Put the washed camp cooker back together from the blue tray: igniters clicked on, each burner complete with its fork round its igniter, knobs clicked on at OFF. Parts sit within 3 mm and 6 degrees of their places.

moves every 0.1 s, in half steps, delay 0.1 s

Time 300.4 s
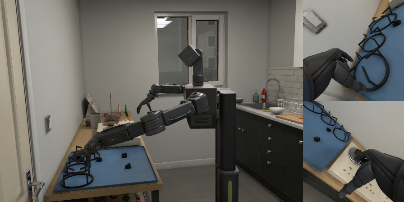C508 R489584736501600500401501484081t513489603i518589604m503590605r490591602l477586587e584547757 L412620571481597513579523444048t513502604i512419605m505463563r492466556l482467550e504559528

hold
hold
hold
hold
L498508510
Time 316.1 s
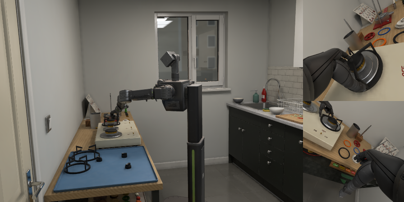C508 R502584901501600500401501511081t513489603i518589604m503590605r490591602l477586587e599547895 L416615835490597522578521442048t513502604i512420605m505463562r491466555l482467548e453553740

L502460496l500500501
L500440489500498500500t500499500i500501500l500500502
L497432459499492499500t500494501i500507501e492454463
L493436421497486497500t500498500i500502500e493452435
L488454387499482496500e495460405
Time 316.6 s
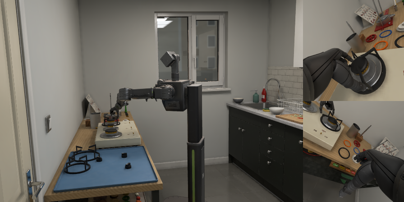C508 R502584901501600500401501511081t513489603i518589604m503590605r490591602l477586587e599547895 L416607833489597521579521443046t513501605i512421605m505463562r491466556l482467550e453549738

L486474364497478494500e499472392
L486490355496476496500e505484393
L485496354494472494500i500499500e512486391
L485498354494472494500e518492394
L485498354494470494500e523494397
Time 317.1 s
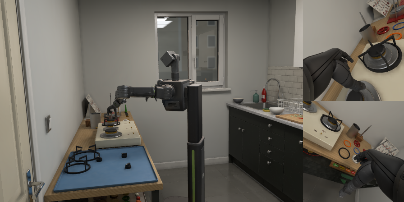C508 R502584901501600500401501511081t513489603i518589604m503590605r490591602l477586587e599547895 L413602808489598518587518455044t513500604i512422605m505463562r491466556l482467550e453543717

L486500353494468494500e529494400
L485500351496466496500e535494403
L485502351494466497500
L485500351494466497500
L485500354493464496500
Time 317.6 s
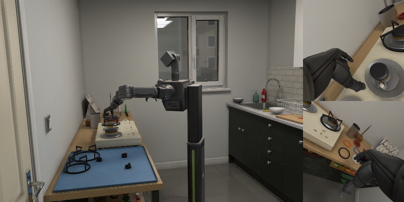C508 R502584901501600500401501511081t513489603i518589604m503590605r490591602l477586587e599547895 L410601778489599513596514475045t513500604i512421605m505463562r491466556l482467550e459542696

L485500354493464496500
L485500354494462497500e548502429
L486500353494462497500e551504432
L486500353493462498500e552504436
L485500354493462498500e552508442
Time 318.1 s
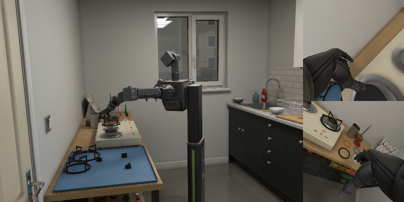C508 R502584901501600500401501511081t513489603i518589604m503590605r490591602l477586587e599546895 L407601749488599506599512499045t513500604i512421605m505463562r491466556l482467550e469543679

L486500355494462500500e552508447
L485500357494462500500
L485500357494462500500
L485500357493462501500
L486500355494462503500
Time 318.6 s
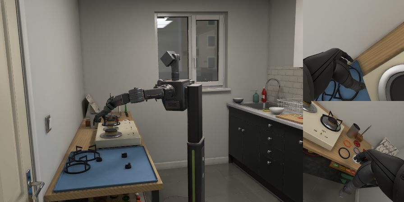C508 R502584901501600500401501511081t513489603i518589604m503590605r490591602l477586587e599546896 L403601719488599500596511525045t513500604i512421605m505463562r491466556l482467550e480544668

L486498355494462503500
L486498355494464503500
L485498357494464503500
L486500358494466506500
L486500358494466506500
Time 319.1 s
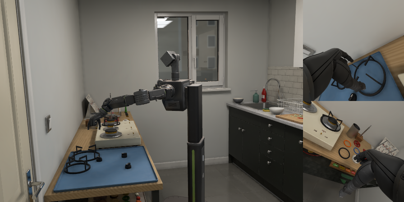C508 R502584901501600500401501511081t513489603i518589604m503590605r490591602l477586587e599546896 L400601689488599493586514549045t513500604i512421605m505463562r491466556l482467550e488547662

L486502355494468506500
L486504355496468504500t500502500i500498500
L486512358496470504500
L486520361494470506500
L486538367494472506500
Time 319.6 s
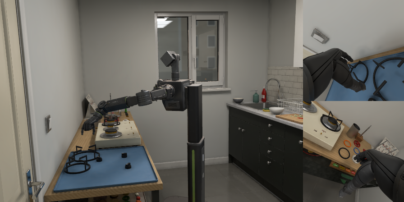C508 R502584901501600500401501511081t513489603i518589604m503590605r490591602l477586587e599546896 L397603660488598488573517567047t513501604i512419605m505463562r491466556l482467550e491548660

L487552377494476506500e466504519
L491566401496480504500e457506525
L493570429497484506500t500498500i500502500
L497564459498488504500t500493501i500507501
L498550480497492503500t500499500i500502500
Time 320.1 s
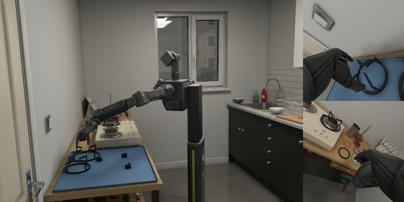C508 R502584901501600500401501511081t513489603i518589604m503590605r490591602l477586587e599546896 L394614636488598483560521577047t513501604i512419605m505463562r491466556l482467550e485549664

L502530493
L501514499
hold
hold
hold
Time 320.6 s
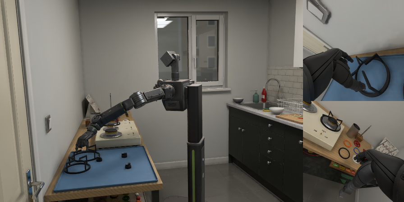C508 R502584901501600500401501511081t513489603i518589604m503590605r490591602l477586587e599546895 L394620633487597481557522579045t513500605i512422605m505463562r491466556l482467550e481551667

hold
hold
L503498503
hold
L503498503
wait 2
L507512504501498501500
L510528507
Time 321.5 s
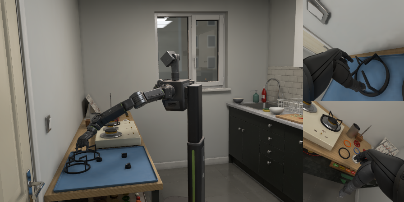C508 R502584901501600500401501511081t513489603i518589604m503590605r490591602l477586587e599546896 L394620634487597481557523579045t513500605i512421605m505463562r491466556l482467550e481551667

L510548504
L506560503
L504558502
L503546500
L503526500
